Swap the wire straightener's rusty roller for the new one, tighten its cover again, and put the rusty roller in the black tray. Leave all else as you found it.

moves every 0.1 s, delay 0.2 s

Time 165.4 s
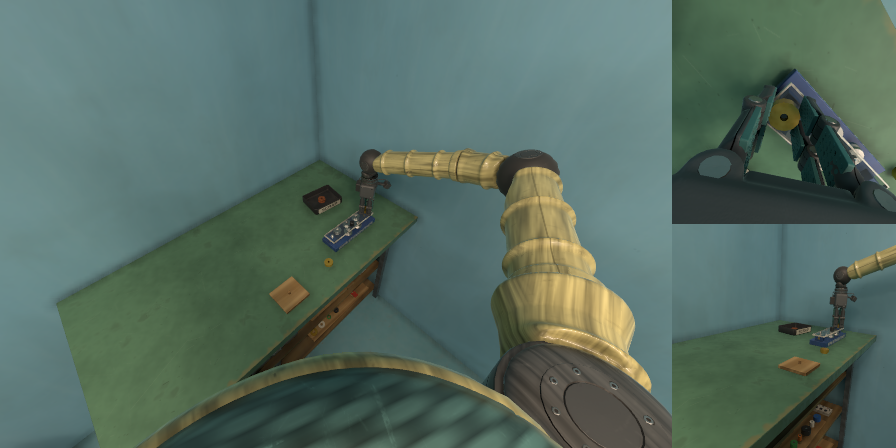C547 R530694450501600500471500404029e604590366

hold
hold
hold
R499499499500490500500
R500499500500470500500
R500500500500454500500
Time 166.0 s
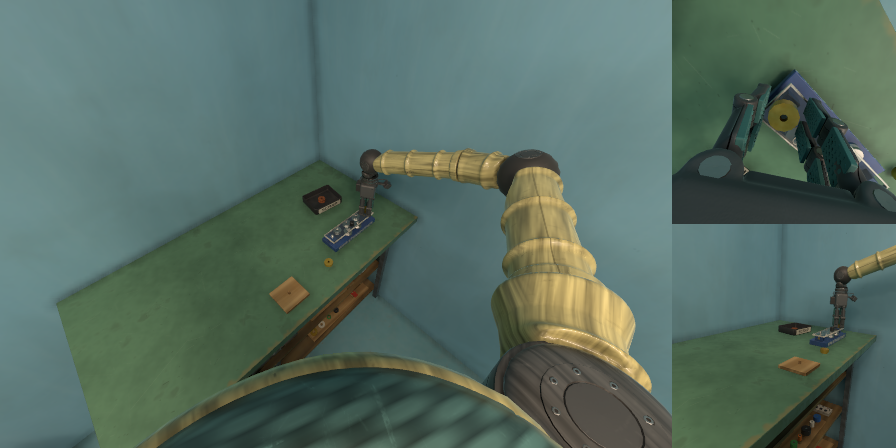C547 R530694450500600500473500404042e604590366

R499500499500449500500e500501500
R499499499500448500500
R499499500500448500500
R499499500501448500500e502501499
R499499500501448500500
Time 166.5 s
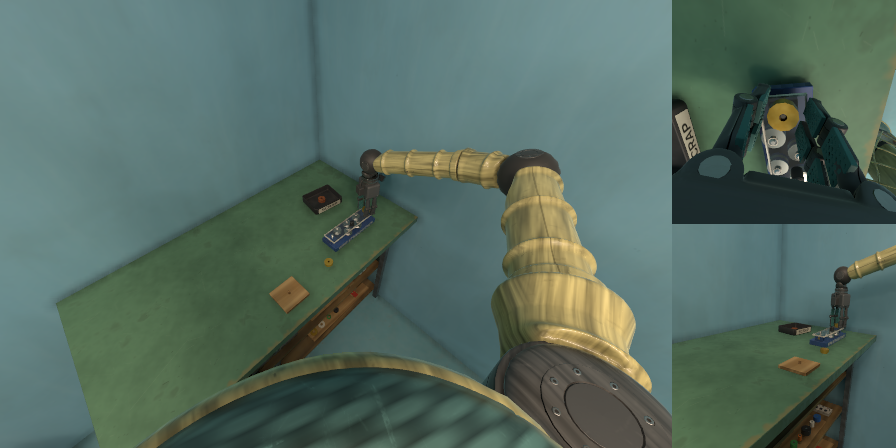C547 R531693449500600500556500417042e603589367

R500499499500448500500
R499498500500449500500
R499499500500448500500
R499499500501448500500e500503500
R500500499501448500500
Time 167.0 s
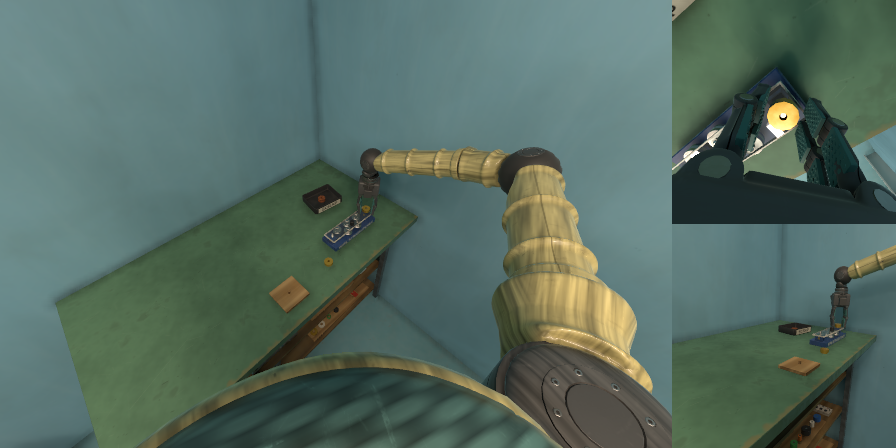C547 R530693450500600500600500500042e604588367

R500500499500448500500
R500500499500448500500
R499499500500448500500
R499499500501448500500e499502501
R499499500501449500500
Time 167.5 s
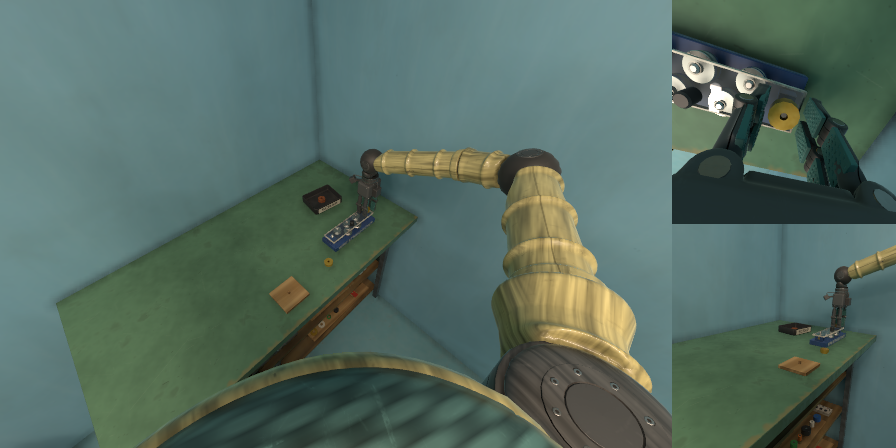C547 R531693449499600500555500583042e604589366

R500500499500448500500
R499499499500448500500e500502500
R499499500501448500500
R500499499501448499500
R500499499500448499500
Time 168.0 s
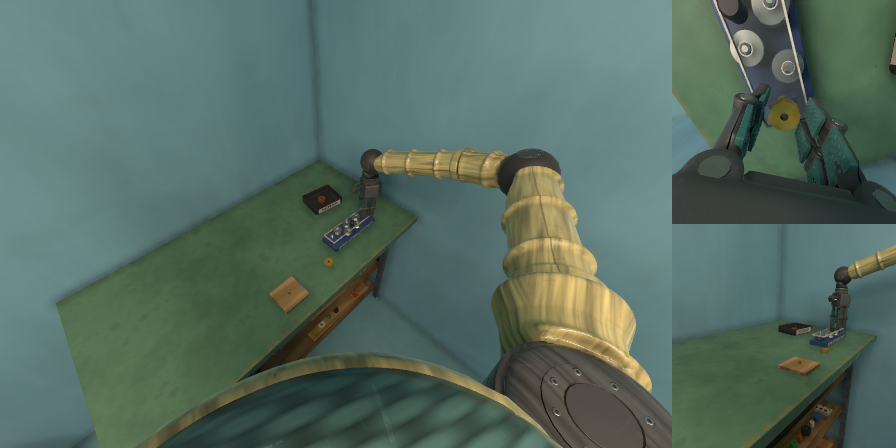C547 R530693450499600500462500593042e604590366

R499499499500448500500
R499500500500448500500e499503500
R500500500500449500500
R499500500500448500500
R499500499501453500500
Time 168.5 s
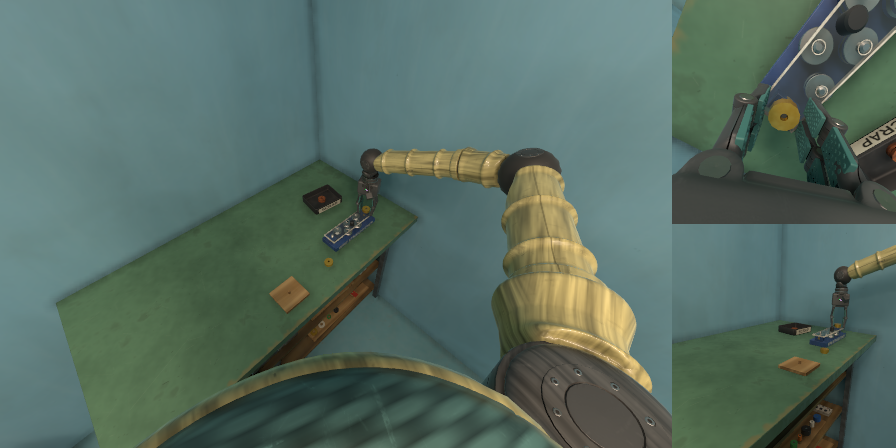C547 R530694450500600499402500520042e604590366

R499499499501472500500
hold
hold
R500499500500500500476
hold
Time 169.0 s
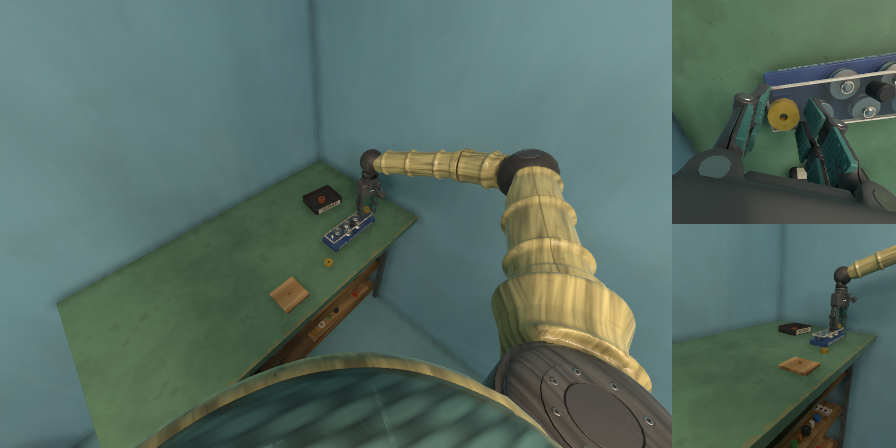C547 R530694450500600500406500467042e603590367

hold
hold
R499500499500505499500
R499500499500524500500e499503501
R499500499500542500500
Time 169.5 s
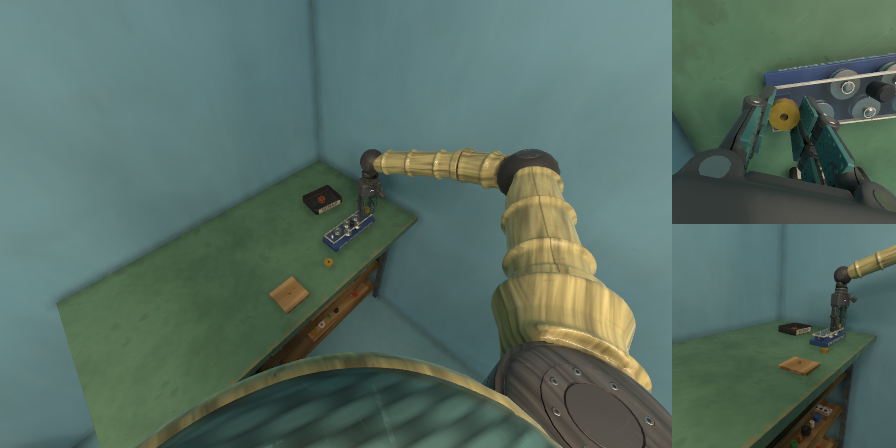C547 R530694450500600500405500467029e603589367

R500500499500550500500
R500500499499551500500e500502500
R499500499499551500500
R499500499500552500500
R499500499500551500500
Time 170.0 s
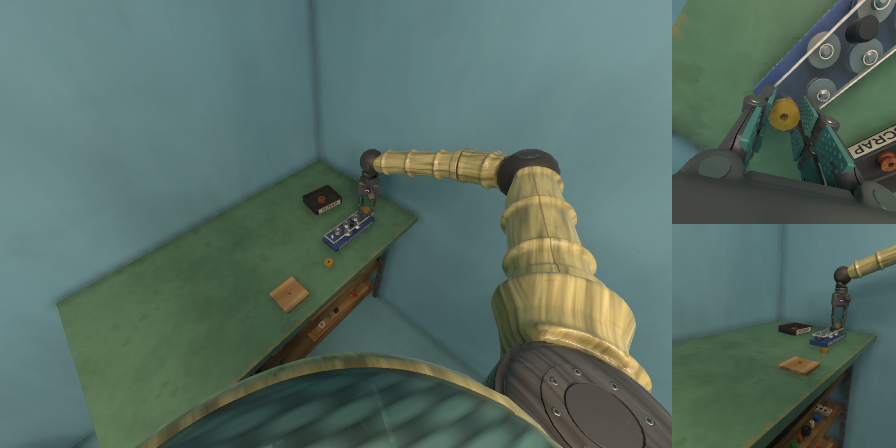C547 R530693450500600500411500546029e604590366

R499500499500551500500e501503499
R499500499500551500500
R499500499500551501500
R499500500500552501500
R499500500500551501500
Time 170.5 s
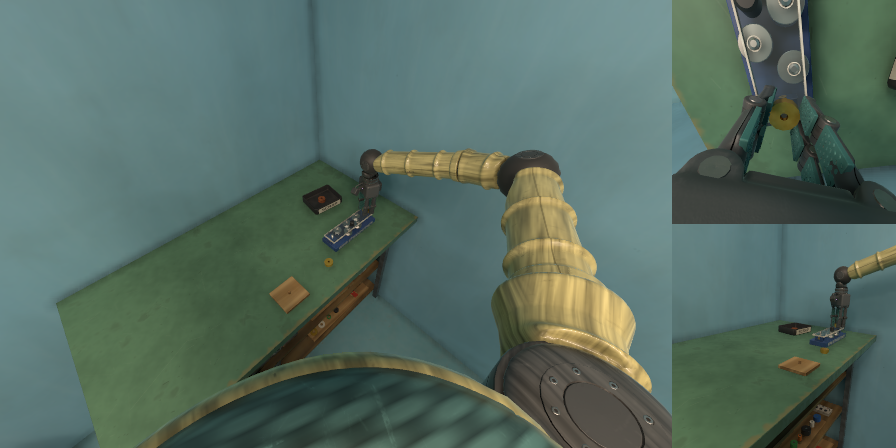C547 R530694450500600500487500599029e604590366

R499500500500551500500
R499500500500551500500e501502499
R499500500500551501500
R499500500500552501500
R499500500500551501500
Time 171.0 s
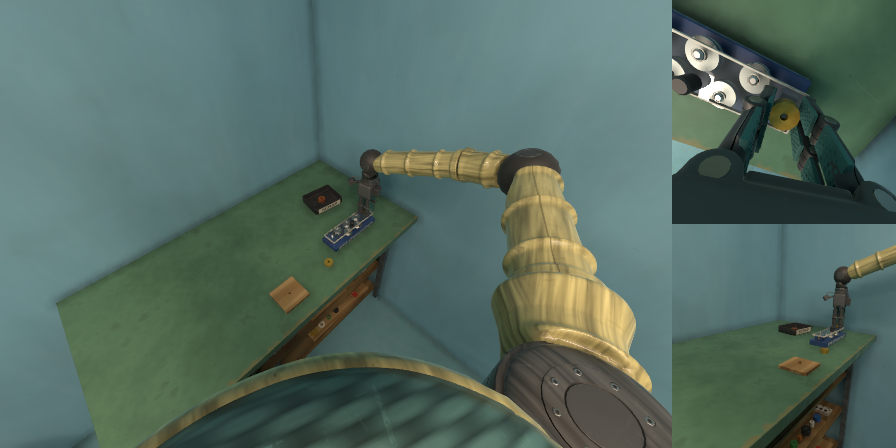C547 R530693450500600501574499567029e604589366

R499500500500551501500e500502500
R499500500500549501500
R499499500500539501500
R500499500500529501500
R500499500500526501500
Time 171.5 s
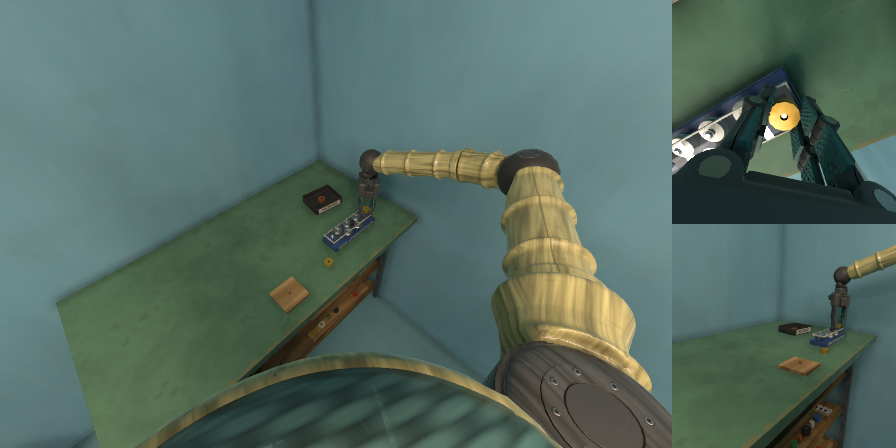C547 R530694450501600500598499481029e603589367

R500499499500523501500
R499499499500514500500
hold
hold
R499499499500501500519
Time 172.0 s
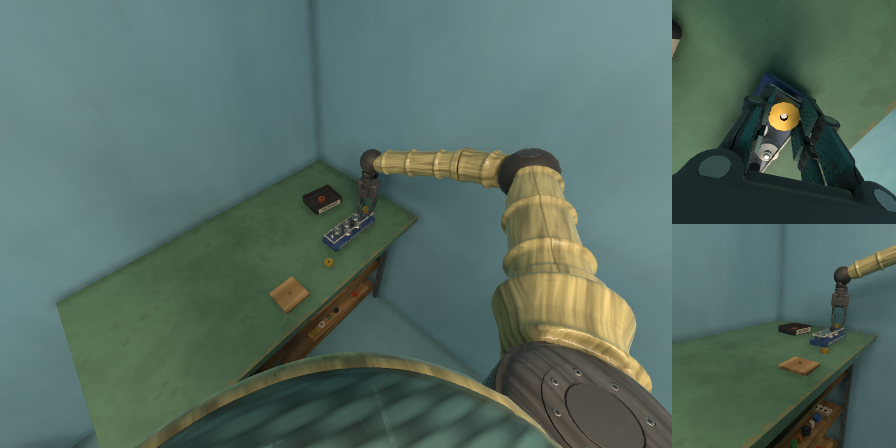C547 R530694450500600500586500449029e603589366

hold
hold
R500500500
hold
R500494500
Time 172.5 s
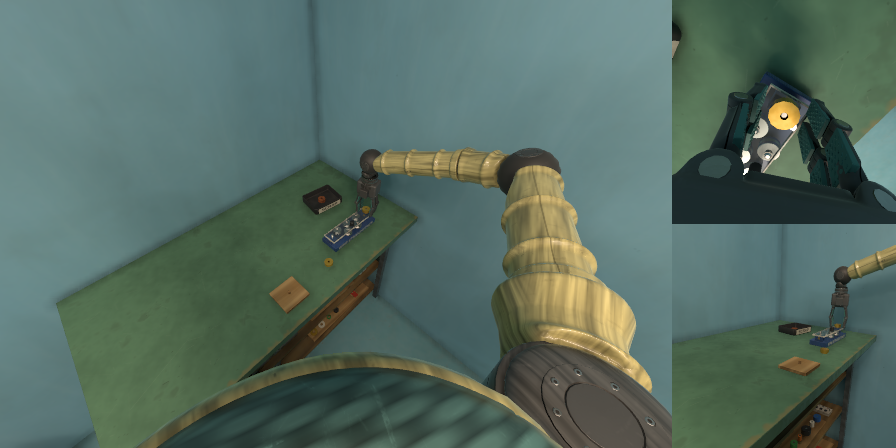C547 R530693450500600500585500448048e604589367

R499487499
R499482499500499500500e505496498
R499480499500497500508
R495481492500492500500
R489482482500485500500
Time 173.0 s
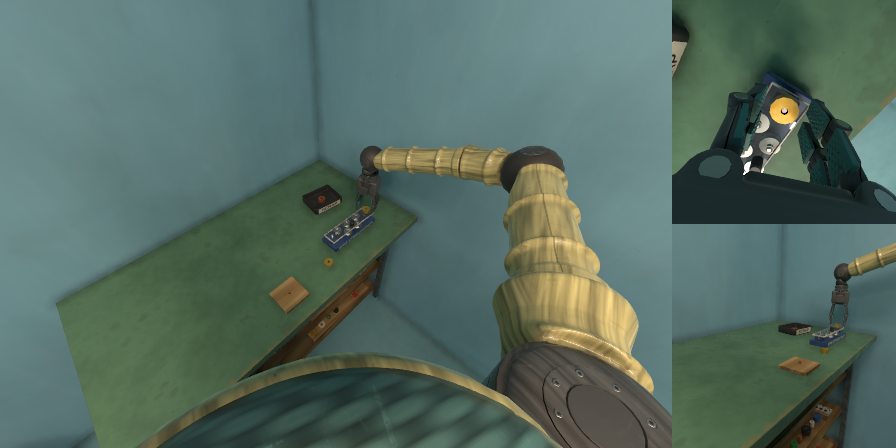C547 R530688450500600500586500449048e605587366

R482487471500479499500
R475494462500475499500
R471499457500474500500
R471499457499474500500e503502498
R472500456499473500500e500501500
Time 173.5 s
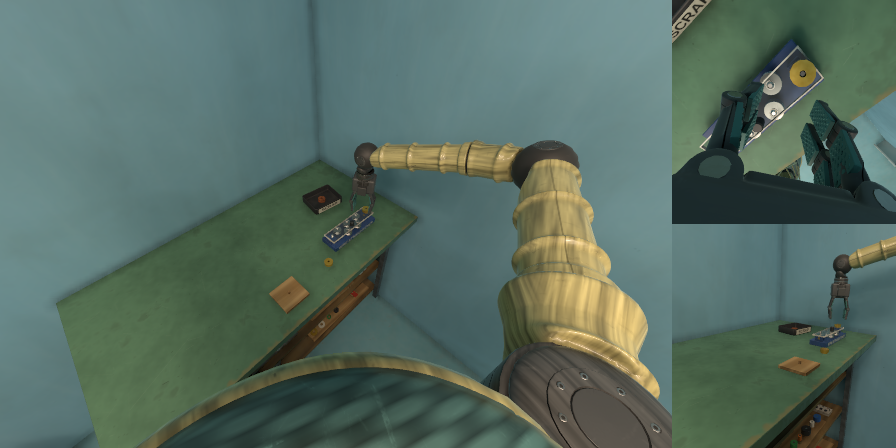C547 R521682436501600501598500481056e609583364

R472501456499473500500e498500501
R471500456500473500500
R471499457500474500500
R471500457499474500500
R471500457499474500500
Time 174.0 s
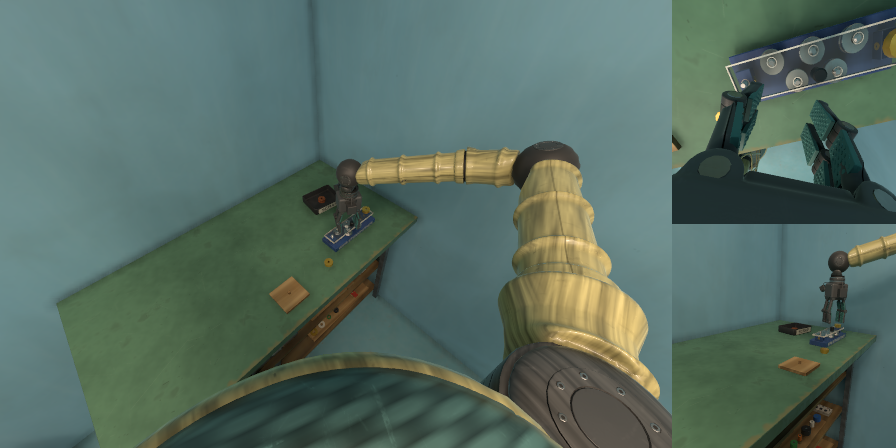C547 R506682412500600501595499532056e608583365

R474505460499474500500
R478513465499475500500e487508506
R485521477500480500500e490514504
R494525491500487500500e492511503
R499518499499493501500e496507501
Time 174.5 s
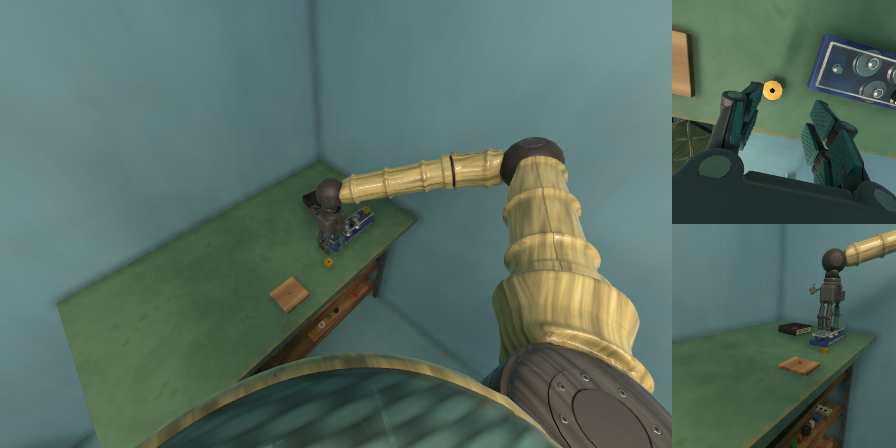C547 R492685392500600501569499572056e601585369

hold
R500500500500500500500
hold
hold
hold
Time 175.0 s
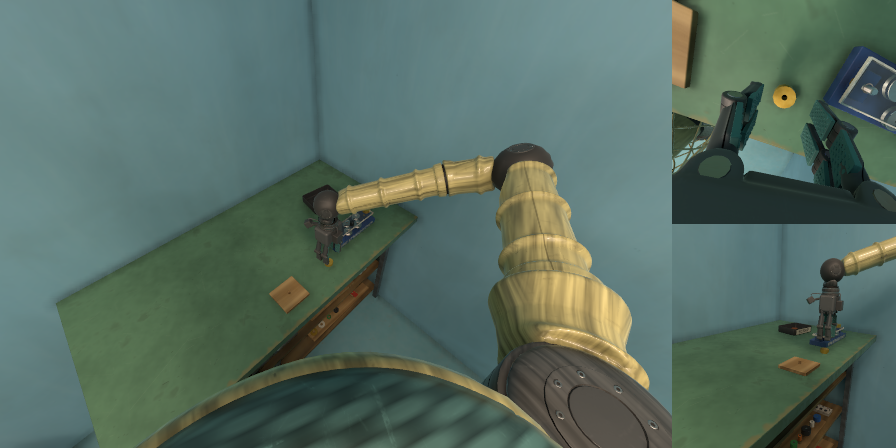C547 R491691391500600500562500578056e600587369

hold
R500499500
hold
R500499500
hold
hold
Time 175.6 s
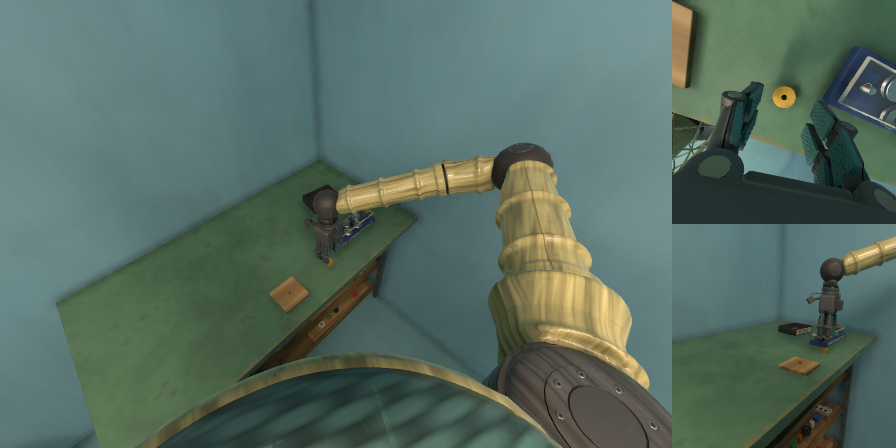C547 R491691391500600500563500578056e600587369

R499513500
R498525500
R498527500
R499521500
R500517499
R500514499
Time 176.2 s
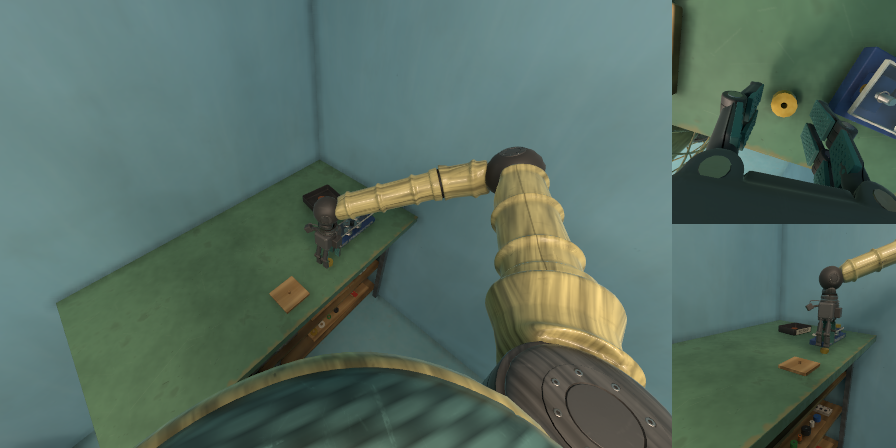C547 R491701391500600500563500578056e597591369

R500509500
R500504500
hold
R500499499500500500464
hold
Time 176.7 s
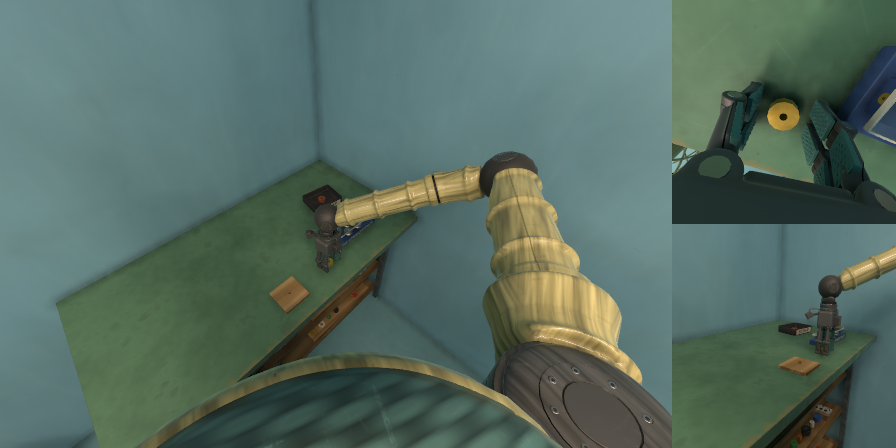C547 R491706391500600500563500578056e596593370

hold
R499500500
hold
hold
R500488499500485500500e504495499
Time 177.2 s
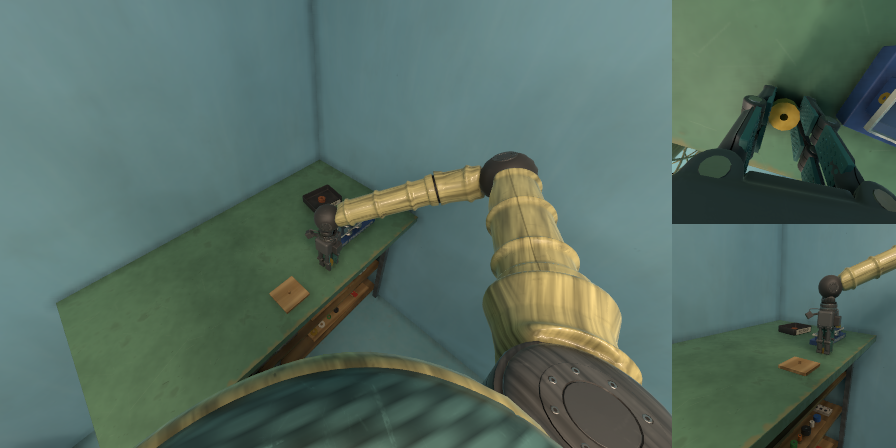C547 R491706391500600500563500578029e596593370

R500474499500469500500e507487499
R500464500500459500500
R499460500500453500500
R500463505500452499500
R501469509500452499500e505482499
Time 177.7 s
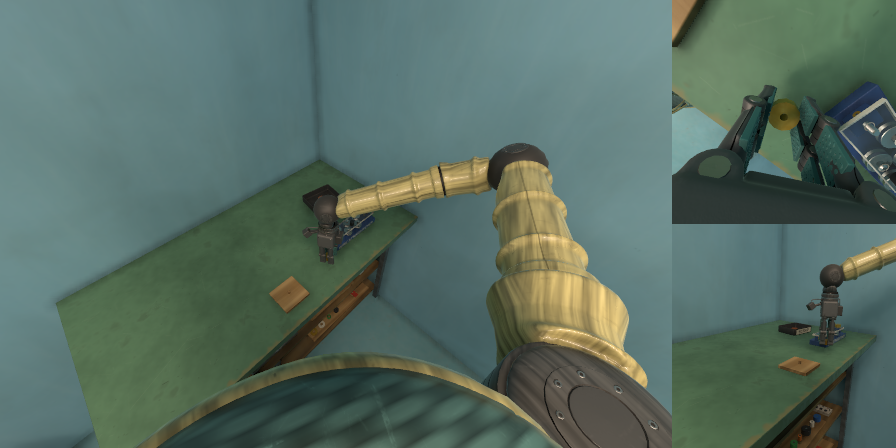C547 R491692391499600500510500600029e598584370

R501477512500452500500
R502486514500452500500
R502492516500453499500
R501494518500454500500e498496501
R502497520500455500500e498499501
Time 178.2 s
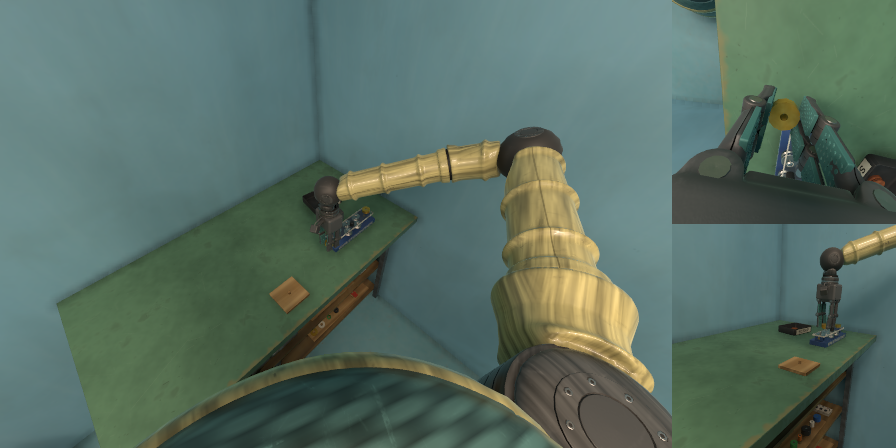C547 R492682398500600500428500570029e599577370

R503499521501454500500e498498501
R503499522501454500500e495498502
R503500522501454500500e495499502
R502501521501455500500e495500502
R501505516501458500500e493502503
